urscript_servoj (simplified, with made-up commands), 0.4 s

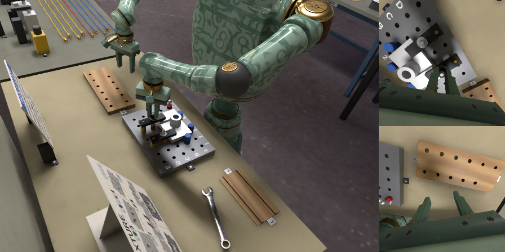R joints 17 67 -36 128 95 -109 -112, 304 -323 998, 1 0 -100, 26 -97 0, 56. L joints 76 1 -104 84 -131 89 92, 374 -53 966, 0 1 -100, 53 -85 -1, 16. Torso joints 471. Base. Camera 871 563 1681, -54 -47 -69, -72 68 10
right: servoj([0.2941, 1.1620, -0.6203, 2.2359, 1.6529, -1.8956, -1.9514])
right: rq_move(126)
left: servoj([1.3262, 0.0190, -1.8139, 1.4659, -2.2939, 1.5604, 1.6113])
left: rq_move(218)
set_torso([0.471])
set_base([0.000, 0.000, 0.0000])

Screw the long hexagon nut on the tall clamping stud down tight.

left: servoj([1.4264, -0.0132, -1.9406, 1.4677, -2.1369, 1.4251, 0.7431])
left: rq_move(237)
set_base([0.000, 0.000, -0.0002])
